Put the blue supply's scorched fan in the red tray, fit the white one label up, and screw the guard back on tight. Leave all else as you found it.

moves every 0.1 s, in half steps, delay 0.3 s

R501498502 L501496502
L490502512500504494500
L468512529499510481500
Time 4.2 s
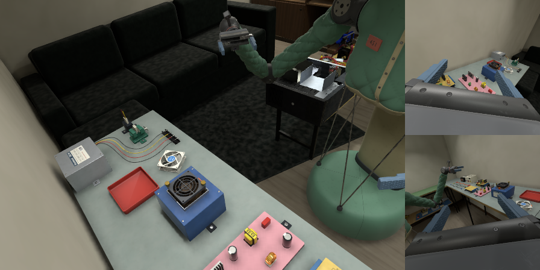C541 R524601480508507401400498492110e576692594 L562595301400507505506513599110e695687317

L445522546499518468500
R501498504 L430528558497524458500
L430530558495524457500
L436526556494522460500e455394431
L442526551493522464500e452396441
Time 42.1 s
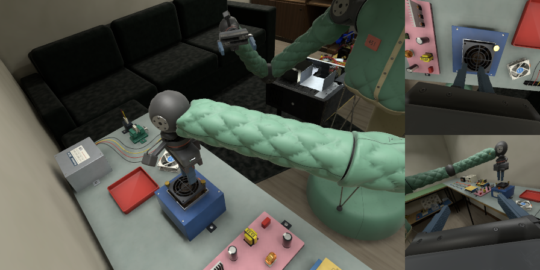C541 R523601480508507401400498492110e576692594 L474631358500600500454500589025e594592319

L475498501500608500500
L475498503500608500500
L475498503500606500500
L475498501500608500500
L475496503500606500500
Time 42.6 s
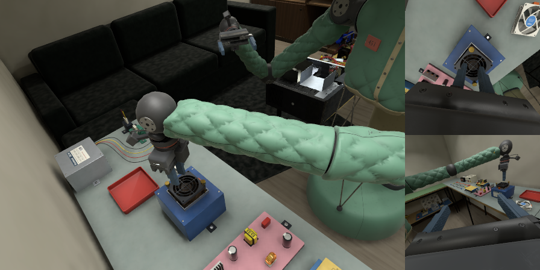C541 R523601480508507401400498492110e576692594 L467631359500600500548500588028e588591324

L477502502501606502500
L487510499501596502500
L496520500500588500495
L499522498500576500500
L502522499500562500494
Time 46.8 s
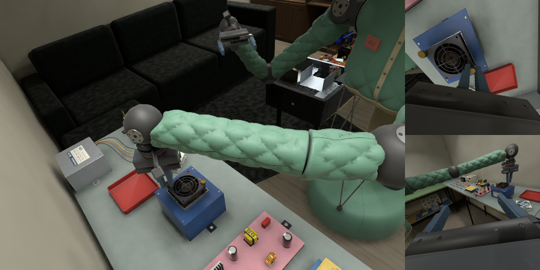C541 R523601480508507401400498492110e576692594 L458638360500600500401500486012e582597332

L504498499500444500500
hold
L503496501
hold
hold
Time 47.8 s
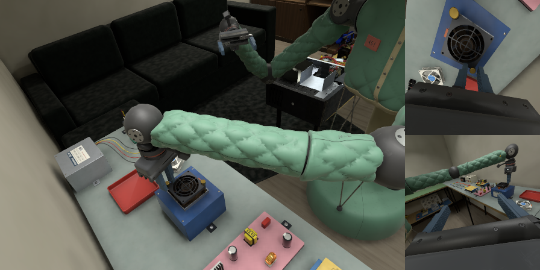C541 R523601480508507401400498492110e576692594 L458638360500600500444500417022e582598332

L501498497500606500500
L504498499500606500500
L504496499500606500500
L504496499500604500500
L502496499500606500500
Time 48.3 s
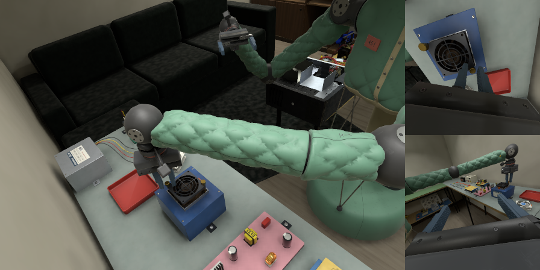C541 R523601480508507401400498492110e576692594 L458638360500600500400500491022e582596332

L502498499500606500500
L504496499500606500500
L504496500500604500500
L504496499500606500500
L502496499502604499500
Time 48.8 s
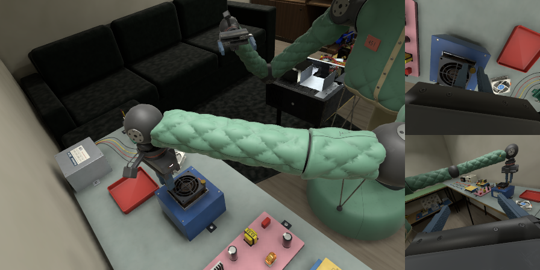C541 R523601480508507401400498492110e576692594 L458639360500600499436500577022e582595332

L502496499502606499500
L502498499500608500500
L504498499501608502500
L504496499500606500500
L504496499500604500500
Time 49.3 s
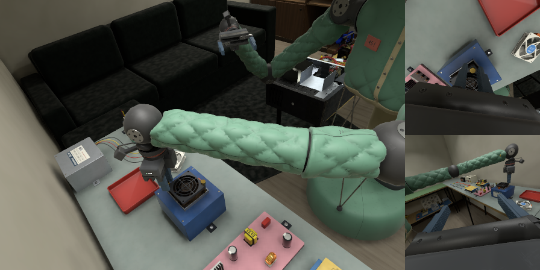C541 R523601480508507401400498492110e576692594 L458638360501600500527500596022e582594332

L503498501500604500500
L504498499500604500500
L504498499500606500500
L504496499500608500500
L502496499502606499500
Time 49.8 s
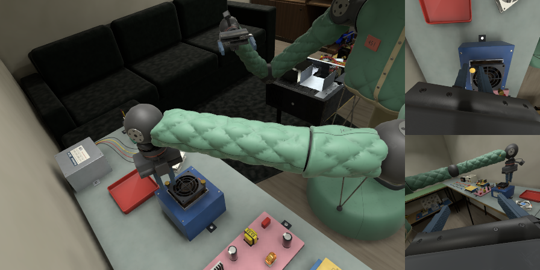C541 R523601480508507401400498492110e576692594 L458638360500600500595500531022e582593331

L502496499502604499500
L502498499500606500500
L504498499498604501500
L504496499500598500500
L504496499500562500500
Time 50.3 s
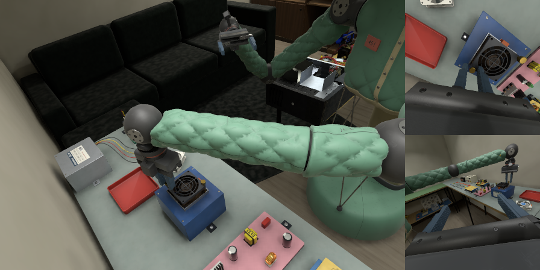C541 R523601480508507401400498492110e576692594 L458638360500600500579500439022e582593331

L504498499500522500500
hold
L502498499500500500478
hold
hold
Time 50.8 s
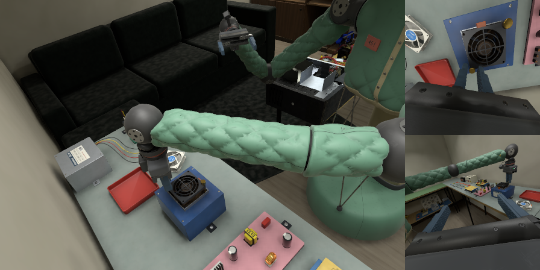C541 R523601480508507401400498492110e576692594 L458638360500600500525500403022e582592331

L504496499
L504496499500492500500
L504496499500456500500
L504496499500418500500
L504496499500398500500
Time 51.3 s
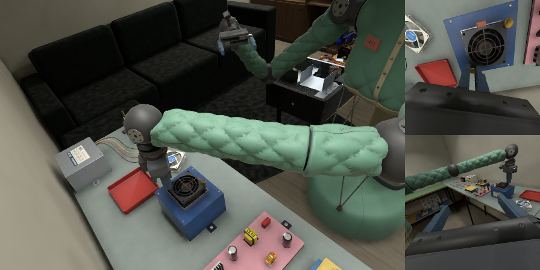C541 R523601480508507401400498492110e576692594 L458639360500600500524500403012e582593331

L504496499500394500500
L504496499500396500500
L504496499500392500500
L504496499500394500500
L504496499500394500500
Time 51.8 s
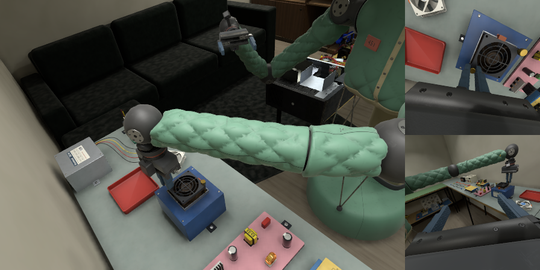C541 R523601480508507401400498492110e576692594 L458639360500600500581500441012e582593332

L504496499500394500500
L504496499498394501500
L504496499498394501500
L504496499500392500500
L504496499500392500500
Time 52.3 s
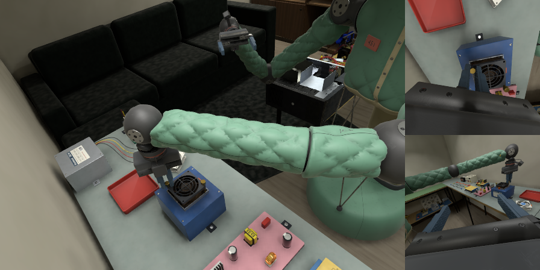C541 R523601480508507401400498492110e576692594 L458639360500600500597500525012e582594331

L504496499500394500500
L504496499500394500500
L504496499500396500500
L504496499500394500500
L504496499500394500500
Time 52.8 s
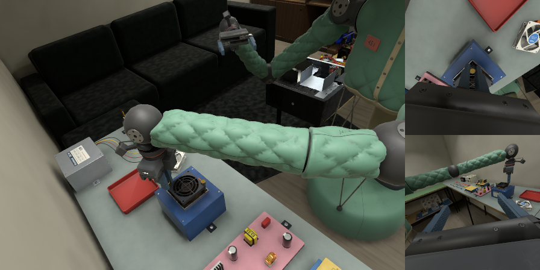C541 R523601480508507401400498492110e576692594 L458639360500600500534500594012e582594332

L504496499498396501500
L504496499498394501500
L504496499500392500500
L504496499500394500500
L504496499500394500500
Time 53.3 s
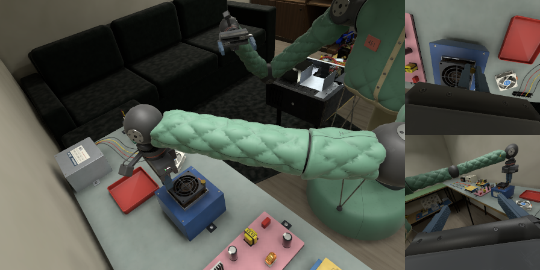C541 R523601480508507401400498492110e576692594 L458638360500600500435500576012e582595332

L504496499500394500500
L504496499500394500500
L504496499500392500500
L504496499500394500500
L504496499500400500510
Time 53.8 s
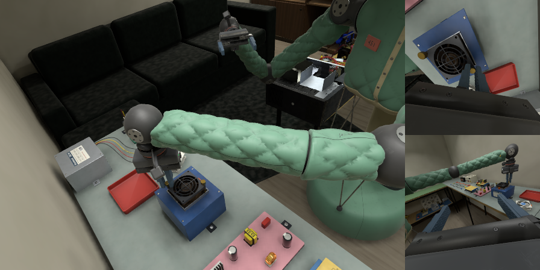C541 R523601480508507401400498492110e576692594 L458638360500600500401500489012e582596332

L504496499500438500500
hold
hold
hold
hold
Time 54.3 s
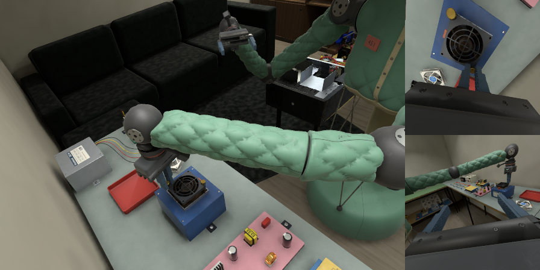C541 R523601480508507401400498492110e576692594 L458638360500600500443500418014e582597332

L502496499500542500500
L504496499500586500500
L504496500501604502500
L504498499501606502500
L504498499500606500500
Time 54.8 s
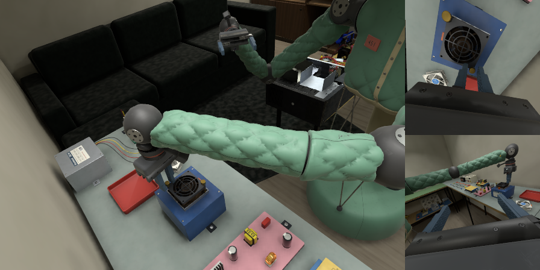C541 R523601480508507401400498492110e576692594 L458638360500600500436500424022e582597332

L502498499500606500500
L502496499500606500500
L504496499500604500500
L504496499500608500500
L504496499500608500500
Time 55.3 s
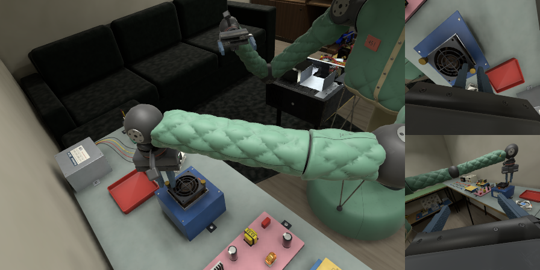C541 R523601480508507401400498492110e576692594 L458638360500600500402500519022e582596332

L502496499500606500500
L503498501500606500500
L504498500500604500500
L504496499501606502500
L503496497501604502500
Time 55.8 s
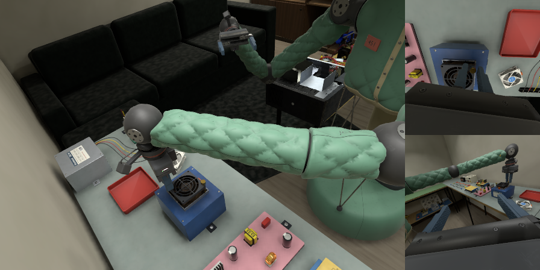C541 R523601480508507401400498492110e576692594 L458638360500600500461500592022e582595332

L502496499500606500500
L502496499500606500500
L503496501500608500500
L504498499500606500500
L504498499500606500500
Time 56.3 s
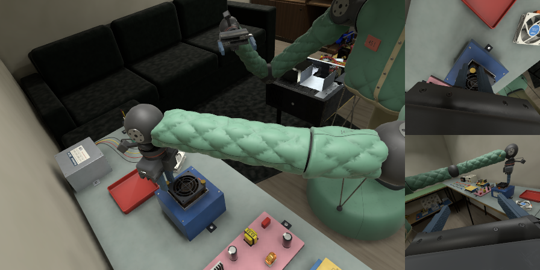C541 R523601480508507401400498492110e576692594 L458638360500600500553500585022e582594331

L504498499500604500500
L504498499500606500500
L502496499500606500500
L502496499500606500500
L503496501500606500500
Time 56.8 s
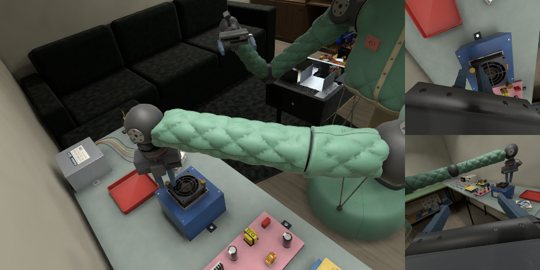C541 R523601480508507401400498492110e576692594 L458638360500600500600500503022e582593331

L504498500499606498500
L504498499500606500500
L504496499500600500500
L503496497500562500500
L502496499500524500500
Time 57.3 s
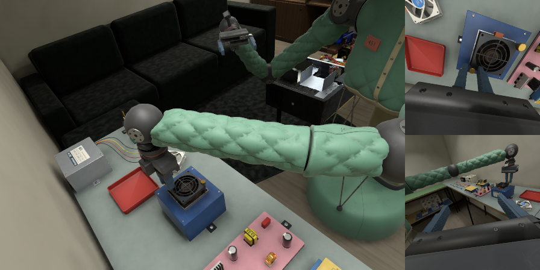C541 R523601480508507401400498492110e576692594 L458638360500600500559500419022e582593331

hold
L504498499500500500478
L504498499
hold
hold
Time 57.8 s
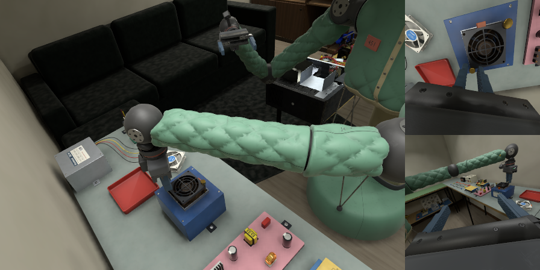C541 R523601480508507401400498492110e576692594 L458638360500600500525500403022e582592331

L504496499500492500500
L504496499500456500500
L504496499500418500500
L504496499500396500500
L504496499500396500500
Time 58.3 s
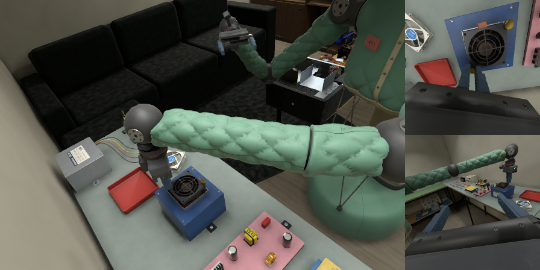C541 R523601480508507401400498492110e576692594 L458638360500600500530500405012e582592331

L503496497500392500500
L503496497500394500500
L503496497500394500500
L505496496500394500500
L505496496500394500500
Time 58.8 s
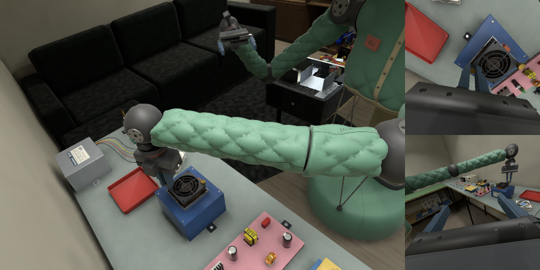C541 R523601480508507401400498492110e576692594 L458638360500600500595500467012e582593331

L506496498500392500500
L506496498500396500500
L506496498500394500500
L506496498500394500500
L506496498500394500500
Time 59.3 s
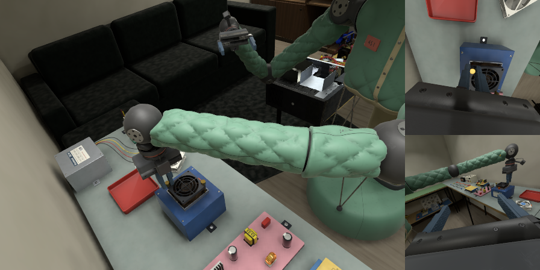C541 R523601480508507401400498492110e576692594 L458638360500600500580500560012e582594331

L506496498500396500500
L506496498500396500500
L506496498500394500500
L506496498500392500500
L506496500500394500500
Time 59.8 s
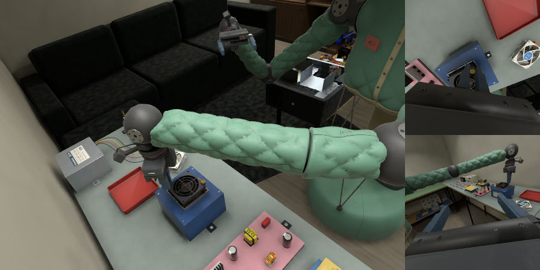C541 R523601480508507401400498492110e576692594 L458638360500600500497500600012e582594331

L506496500500394500500
L506496500500394500500
L506496500500394500500
L506496500500396500500
L506496500502394499500
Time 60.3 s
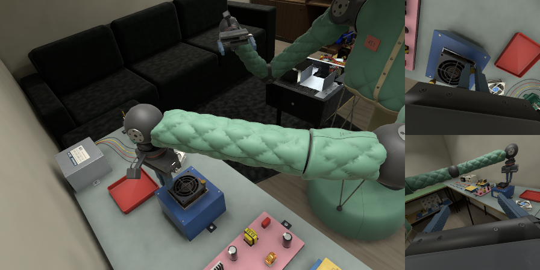C541 R523601480508507401400498492110e576692594 L458638360499600500415500552012e582595331

L504496500502396499500
L504496500500394500500
L504496500500396500500
L504496499500400500510
L504496499500436500500
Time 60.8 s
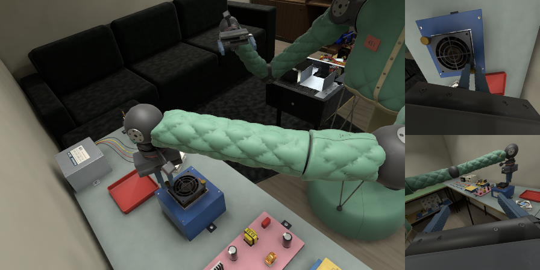C541 R523601480508507401400498492110e576692594 L458638360500600500408500460012e582596332

hold
hold
hold
hold
hold
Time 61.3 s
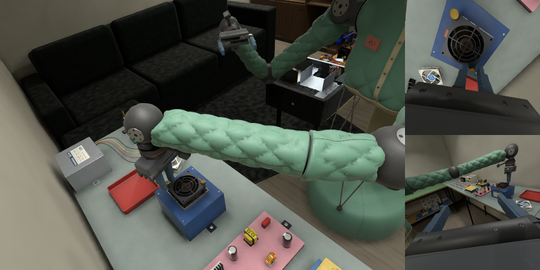C541 R523601480508507401400498492110e576692594 L458638360500600499445500416022e582597332

L504496500500542500500
L504496500500586500500
L504498499500604500500
L502498499500604500500
L502496499500604500500
L502496499500606500500
L504496499500606500500
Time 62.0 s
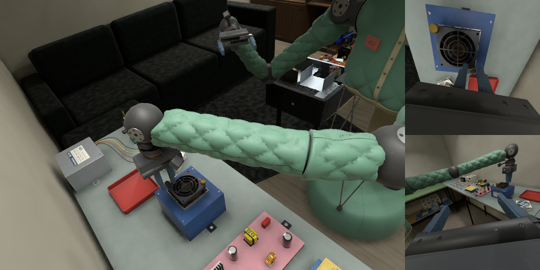C541 R523601480508507401400498492110e576692594 L459638360500600499411500453022e582597332

L504496499500604500500
L504496499500606500500
L504498499500604500500
L502498499502606499500
L502496499502606499500
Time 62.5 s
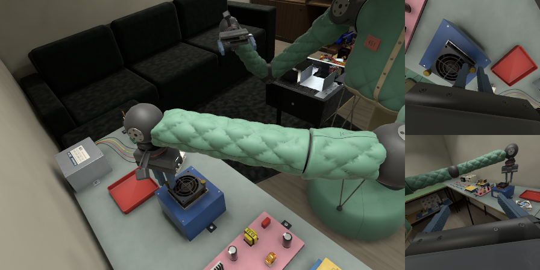C541 R523601480508507401400498492110e576692594 L458638360500600499412500547022e582595331

L502496499500606500500
L504496499500604500500
L504496499500604500500
L504496499501606502500
L504498499501604502500
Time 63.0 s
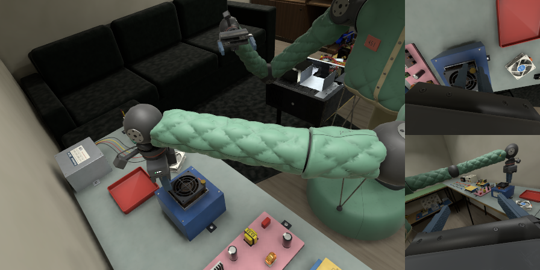C541 R523601480508507401400498492110e576692594 L458638360500600500489500599022e582594332

L504498499500604500500
L503498501500606500500
L503498501500608500500
L502498499500606500500
L504496499500606500500
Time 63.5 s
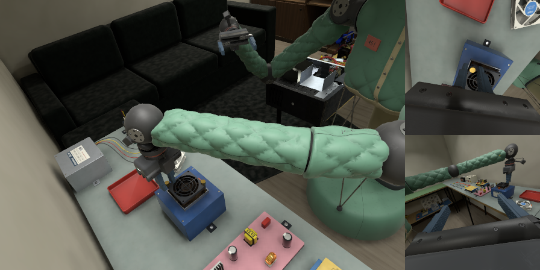C541 R523601480508507401400498492110e576692594 L459638359500600500575500566022e582594331

L504496499500606500500
L504496499500608500500
L502496499500604500500
L502498499500606500500
L502498499500604500500
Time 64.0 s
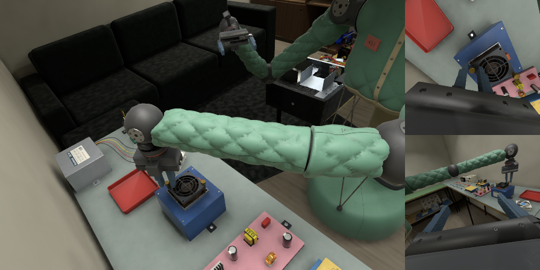C541 R523601480508507401400498492110e576692594 L458638360500600500596500474022e583593331

L504496499500600500500
L504496499500562500500
L504496499500524500500
hold
L502498499500500500478
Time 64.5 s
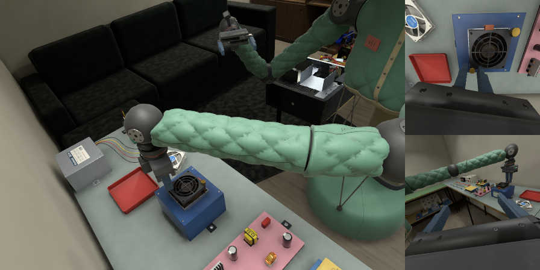C541 R523601480508507401400498492110e576692594 L458638360500600500543500410022e582592331

hold
hold
hold
L504496499500492500500
L504496499500456500500
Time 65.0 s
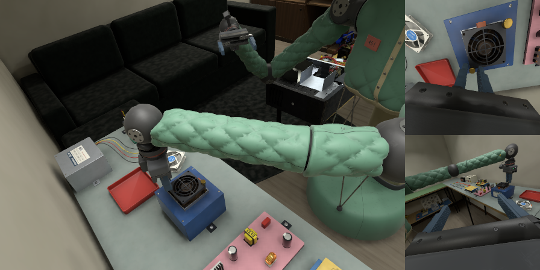C541 R523601480508507401400498492110e576692594 L458638360500600500525500403016e582592331

L504496499500418500500
L504496499500400500500
L504496499500396500500
L504496499500394500500
L504496499500392500500
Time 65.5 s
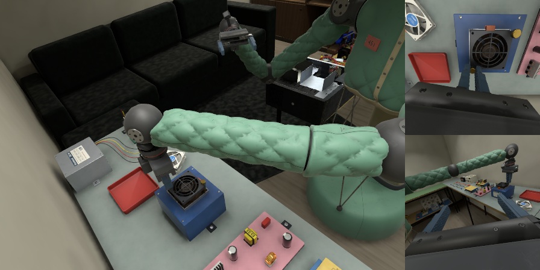C541 R523601480508507401400498492110e576692594 L458638360500600500554500416012e582593331

L504496499500394500500
L506496498500396500500
L506496498500394500500
L506496498500392500500
L506496498500394500500
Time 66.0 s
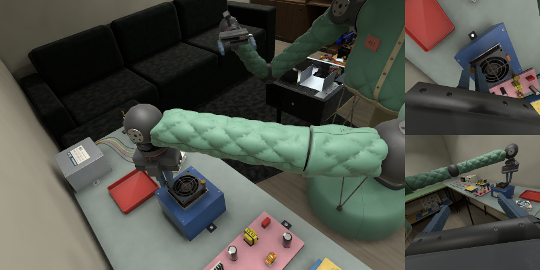C541 R523601480508507401400498492110e576692594 L458638360500600500600500496012e582593331

L506496498500394500500
L506496498500394500500
L506496498500394500500
L506496498500396500500
L506496498500392500500
